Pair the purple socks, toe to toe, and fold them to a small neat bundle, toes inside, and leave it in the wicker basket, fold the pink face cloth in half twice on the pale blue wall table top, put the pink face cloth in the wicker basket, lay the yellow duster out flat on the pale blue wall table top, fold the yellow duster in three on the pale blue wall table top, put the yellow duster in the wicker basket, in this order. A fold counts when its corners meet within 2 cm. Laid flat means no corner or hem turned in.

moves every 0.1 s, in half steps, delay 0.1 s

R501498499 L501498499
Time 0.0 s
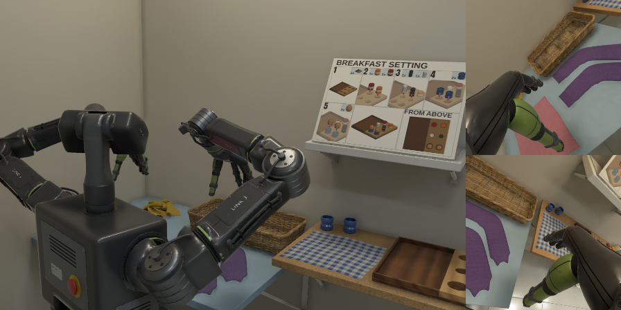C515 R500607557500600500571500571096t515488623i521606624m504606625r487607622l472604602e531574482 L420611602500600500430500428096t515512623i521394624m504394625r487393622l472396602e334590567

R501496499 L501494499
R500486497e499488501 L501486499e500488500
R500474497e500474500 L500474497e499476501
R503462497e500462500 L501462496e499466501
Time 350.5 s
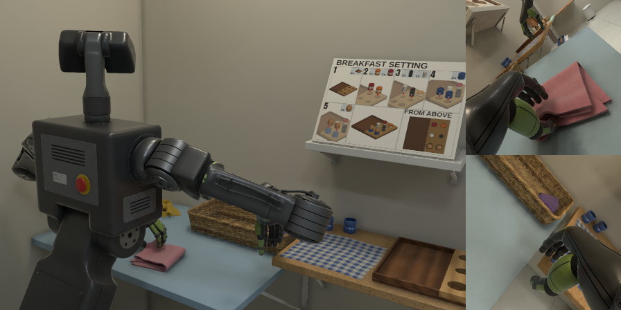C515 R528657569500600500530500595045t515517624i521576625m504577625r488577622l473579609e541596473 L436679615538592487414540532036t515478624i521428625m504427625r487427622l472427609e334608614

L499498499501500501500t500497500i500504500m500504500r500505500l500505500
R499498499 Lt500496500i500504500m500504500r500505500l500505500
Li500504500m500504500r500505500l500505500
Lt500496500i500504500m500504500r500505500l500504500
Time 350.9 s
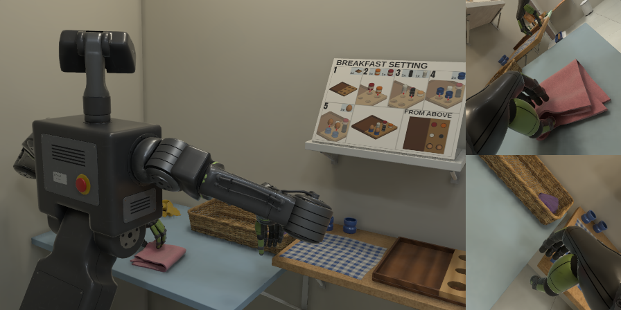C515 R528657569500600500530500595045t515517624i521576625m504577625r488577622l473579609e541596473 L436680615535593488413537532028t515475624i521433625m504432625r487434622l472434609e335607615

Lt500496500i500505500m500504500r500505500l500504500
L500498497t500496500i500505500m500504500r500505500l500504500
Lt500496500i500505500m500504500r500505500l500504500
Lt499496500i500505500m500505500r500505500l500504500
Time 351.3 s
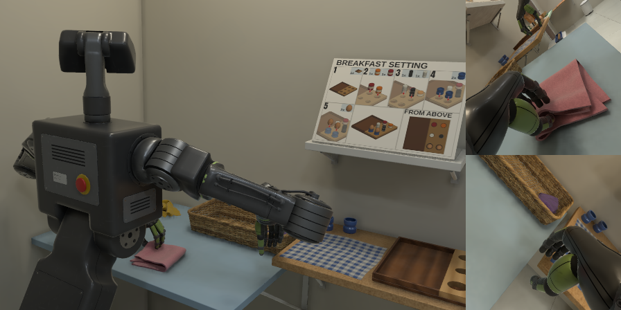C515 R528657569500600500530500595045t515517624i521576625m504577625r488577622l473579609e541596473 L436680615535593488413537532018t516471624i521438625m504437625r487440622l472439609e335607615

Lt499495500i500505500m500505500r500505500l500504500
Lt500495500i500505500m500505500r500505500l500505500
Lt500495500i500506500m500505500r500506500l500505500
Lt500494500i500506500m500505500r500506500l500505500
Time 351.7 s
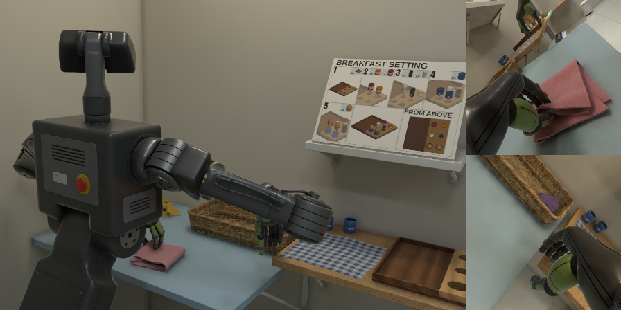C515 R528657569500600500530500595045t515517624i521576625m504577625r488577622l473579609e541596473 L436679615535593488413537532008t515466625i521443626m504443625r487446622l472445609e335607615

Lt500493500i500507499m500506500r500505500l501505500
Lt500491499i499509498m500506499
Lt500496499m500507499
Lt501486496i499509497m500504498
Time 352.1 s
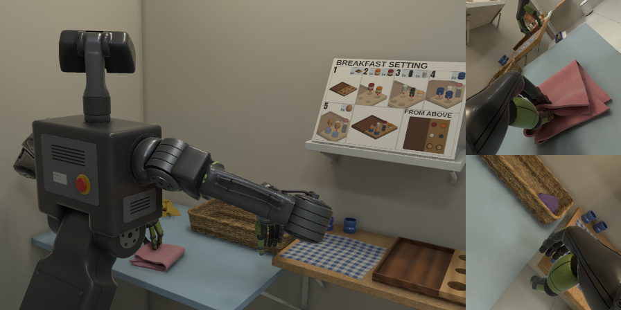C515 R528657569500600500530500595045t515517624i521576625m504577625r488577622l473579609e541596473 L436679615535593488413537532005t515466626i522446627m504446627r487452622l472451609e335607615

Lt502472490i498514495m501508496
Lt504459482i498520491m501510494
Lt505457479i498522489m501512493
hold
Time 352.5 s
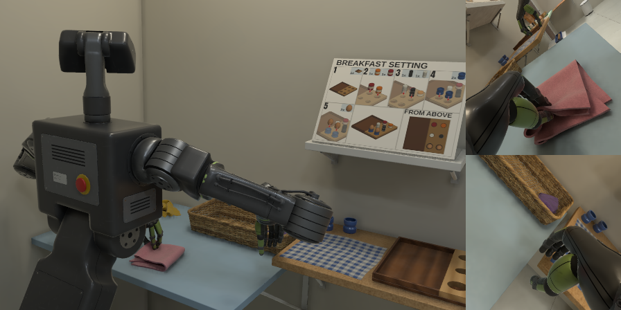C515 R528657569500600500530500595045t515517624i521576625m504577625r488577622l473579609e541596473 L436679615535593488413537532002t514465626i520448626m504448627r487452622l473451609e335607615

Li498524489
Li498524489
hold
hold
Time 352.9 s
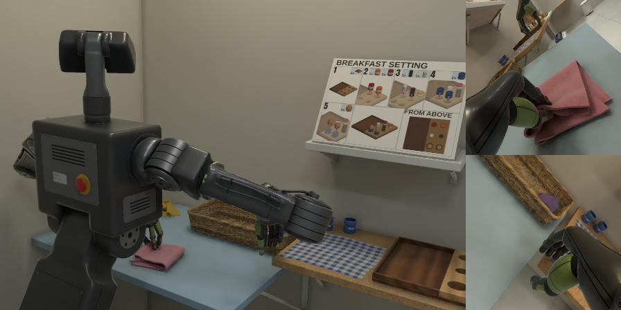C515 R528657569500600500530500595045t515517624i521576625m504577625r488577622l473579609e541596473 L436679615535593488413537532001t515464626i522447626m502449626r487452622l473451609e335607615

hold
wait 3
L501488496500498503500
L505478491500496506500
L506476484
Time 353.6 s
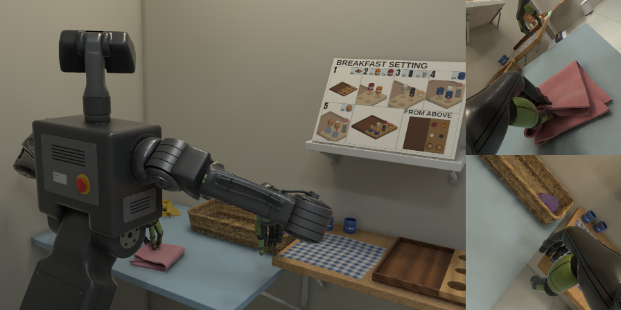C515 R528657569500600500530500595045t515517624i521576625m504577625r488577622l473579609e541596473 L436678614534593488412536531001t515464626i522447626m502449626r487452622l473451609e335605616

L505482480500496503500
L500490476
L496494478500498500500t505459479
L497498486
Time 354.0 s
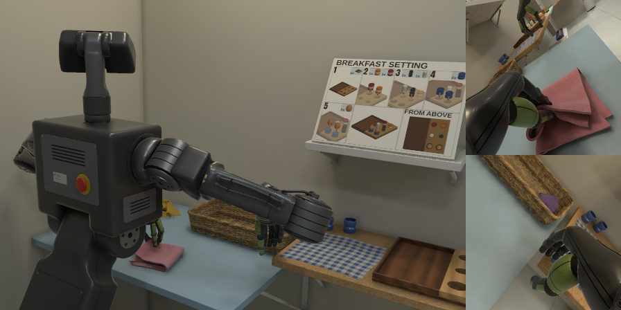C515 R528657569500600500530500595045t515517624i521576625m504577625r488577622l473579609e541596473 L437675610532594489411534529001t515464626i522447626m502449626r487453622l473451609e334602617

hold
hold
hold
L500498497
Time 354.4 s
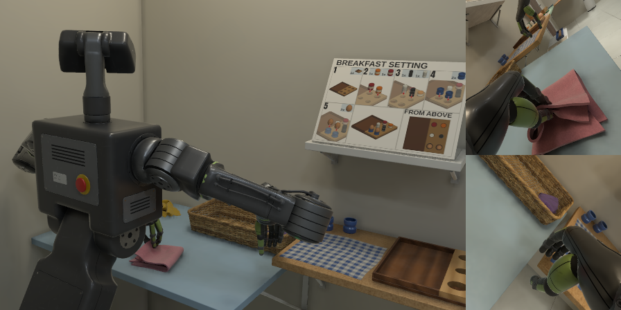C515 R528657569500600500530500595045t515517624i521576625m504577625r488577622l473579609e541596473 L437675609533594489411534529001t515464626i522447626m502449626r487453622l473451609e334602616

L501492496
L503480494500504500500
L500478492500508500500
L492486490500510500500
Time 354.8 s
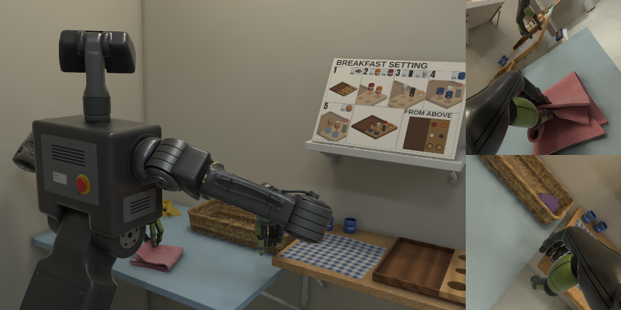C515 R528657569500600500530500595045t515517624i521576625m504577625r488577622l473579609e541596473 L437673609532594489411534530001t515464626i522447626m502449626r487453622l473451609e334602617

L491492492500510500500
hold
hold
hold
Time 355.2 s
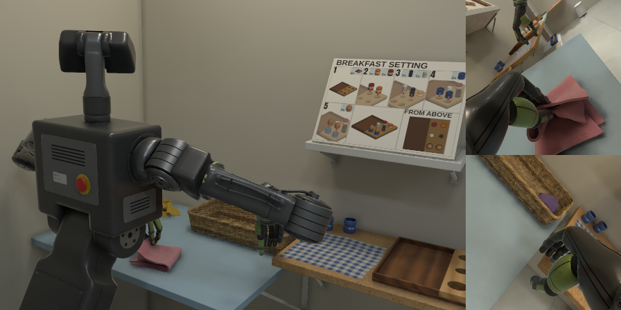C515 R528657569500600500530500595045t515517624i521576625m504577625r488577622l473579609e541596473 L436672607532594487413534535001t515464626i522447626m502449626r487453622l473451609e333601617

hold
L499508499
L496520499503502500500
L494524500501502499500
L492522503
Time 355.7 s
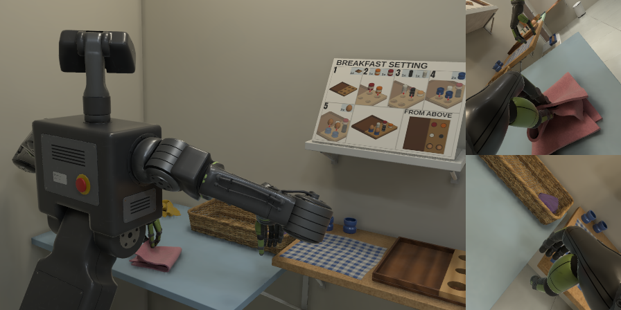C515 R528657569500600500530500595045t515517624i521576625m504577625r488577622l473579609e541596473 L436675607532594487413534536001t515464626i522447626m502449626r487453622l473451609e334602616

L490520502
L492516503500500497500
L494510500
L497502500
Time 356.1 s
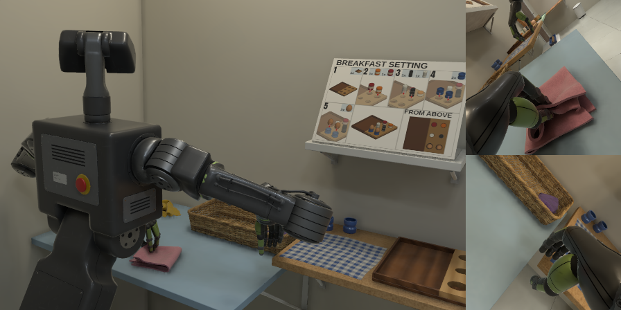C515 R528657569500600500530500595045t515517624i521576625m504577625r488577622l473579609e541596473 L434679608533593486414536536001t515464626i522447626m502449626r487453622l473451609e333606615

hold
hold
hold
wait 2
L506490500501500514500
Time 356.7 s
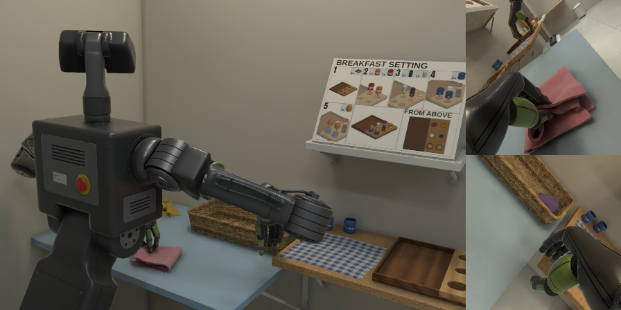C515 R528657569500600500530500595045t515517624i521576625m504577625r488577622l473579609e541596473 L434679608533593486414536536001t515464626i522447626m502449626r487453622l473451609e333606614

L513482501501500525500
L517476502501500531500e543454548
L517478499502498534500e552454547
L515480498503498535500
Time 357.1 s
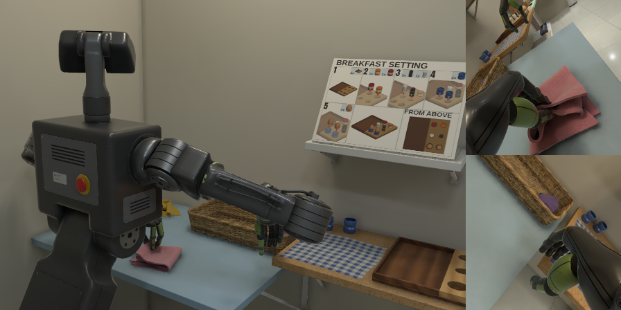C515 R528658570500600500530500595045t515517624i521576625m504577625r488577622l473579609e541596473 L436676609515598488409518537001t515464626i522448626m502449626r487453622l473451609e339600621

L514484497503498538500
L513488498503498538500
L513490498505496537500
L513490498505496537500
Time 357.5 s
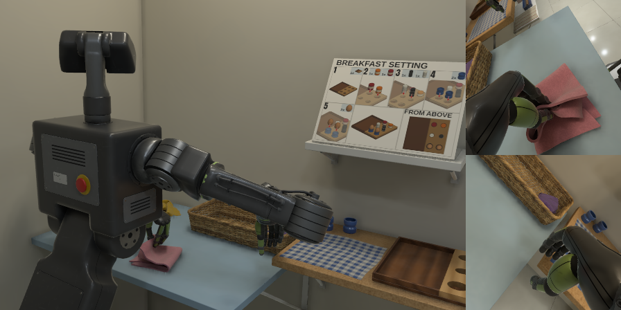C515 R528657569500600500530500595045t515517624i521576625m504577625r488577622l473579609e541596473 L438673609487599492407491535000t515464626i522448626m502449625r487453622l473451609e352593629

L511490497505498537500
L511490497506500532500
L508492497504500525500
R499498499 L504494498503498514500
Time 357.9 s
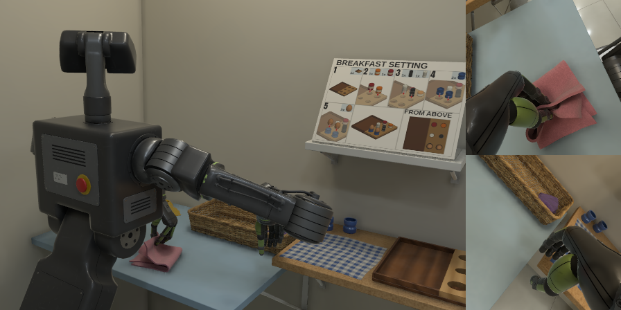C515 R528657569500600500530500595045t515517624i521576625m504577625r488577622l473579609e541596473 L440671609463593496412466533000t515464626i522448626m502450625r487453622l473451609e366590633

L500496497502500504500
hold
hold
hold
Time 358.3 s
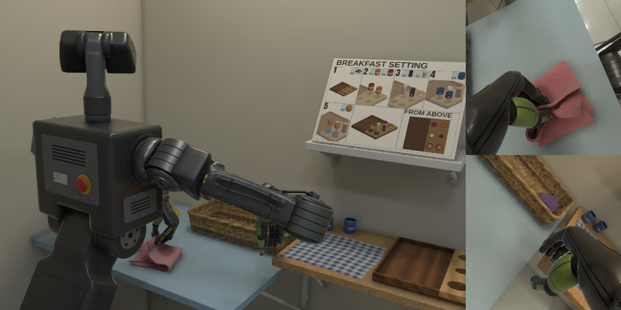C515 R528657569500600500530500595045t515517624i521576625m504577625r488577622l473579609e541596473 L440671609459591497413462532000t515464626i522448626m502450625r487453622l473451609e370590633

hold
hold
hold
L497498500
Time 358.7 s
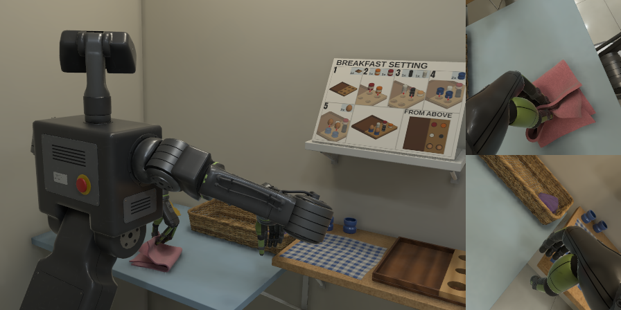C515 R528658569500600500530500595045t515517624i521576625m504577625r488577622l473579609e541596473 L440671609459591497413462532000t515464626i522448626m502450625r487453622l473451609e370590633

hold
hold
L496502499494496503500
L493504496489494506500
L491506495485492508500
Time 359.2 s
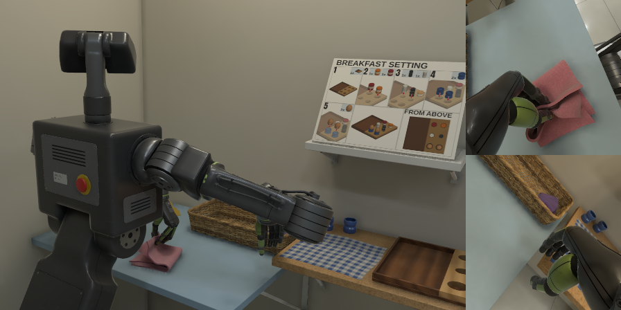C515 R528658569500600500530500595045t515517624i521576625m504577625r488577622l473579609e541596473 L440672609458590494413462531000t515464626i522448626m502450625r487453622l473451609e370591633

L490508496481490509500
L488508495483492509500
L490506496488494508500
L494504497492496503500
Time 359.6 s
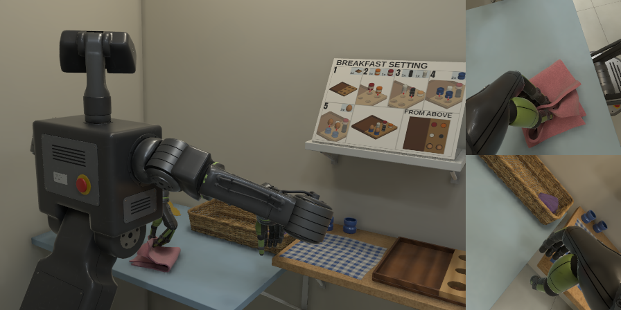C515 R528658569500600500530500595045t515517624i521576625m504577625r488577622l473579609e541596473 L438673607453586481414460531000t515464626i522448626m502450625r487453622l473451609e370593633

hold
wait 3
L497498500
hold
L496498499
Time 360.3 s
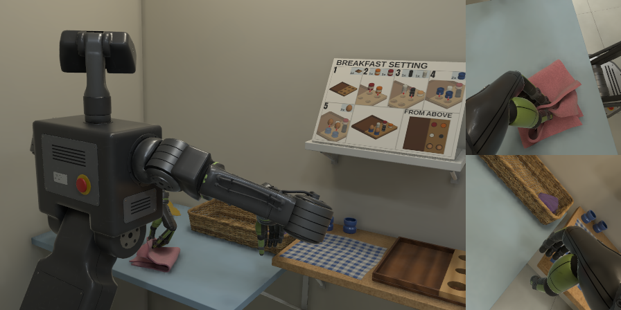C515 R528658569500600500530500595045t515517624i521576625m504577625r488577622l473579609e541596473 L437674607452585477414460531000t515464626i522448626m502450625r487453622l473451609e370594632

hold
hold
hold
L493502493510504495500
L487508488519510491500e486490501
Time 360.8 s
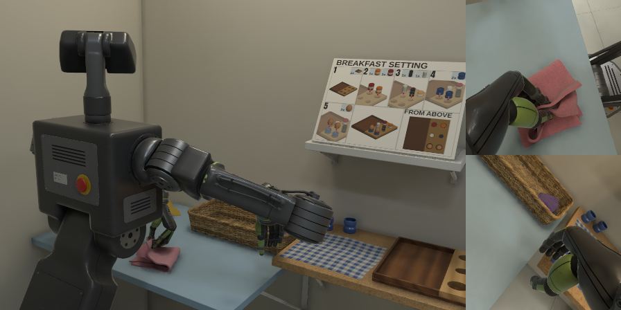C515 R528658569500600500530500595045t515517624i521576625m504577625r488577622l473579609e541596473 L437674607452585477414460531000t515464626i522448626m502450625r487453622l473451609e370594632

L488510486521510489500e486490501
L492512490515508489500e492494500
L494514497514506491500e490500499
L496514502512504490500
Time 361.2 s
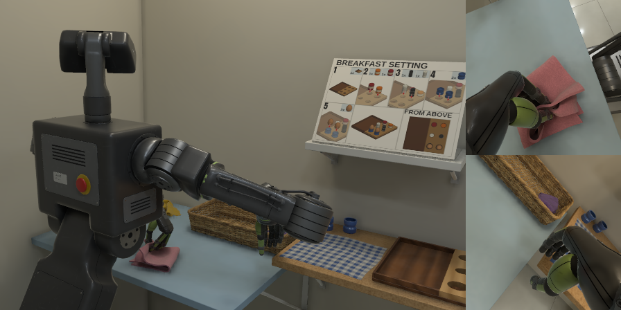C515 R528658569500600500530500595045t515517624i521576625m504577625r488577622l473579609e541596473 L435677606459591493413463532000t515464626i522448626m502450625r487453622l473451609e366592632

L496508507509504481500
L495502514507506474500
L495500514509504473500
L496500513506504476500
